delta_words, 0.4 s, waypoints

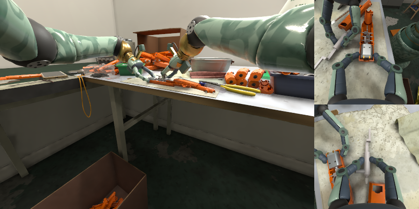R 29 84 433, -44 74 51, 76 0 64, 6, tips 0 -8 96, 0 9 97. L -23 83 407, 68 58 -45, -56 0 -83, 21, tips 0 16 96, 0 -16 96. Head 32 23. Camera 95, 0 39 92, 100 0 0

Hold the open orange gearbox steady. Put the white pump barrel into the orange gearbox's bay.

R right 0 close 6t500503499i500494498 L right 0 close 15t500488496i500518493
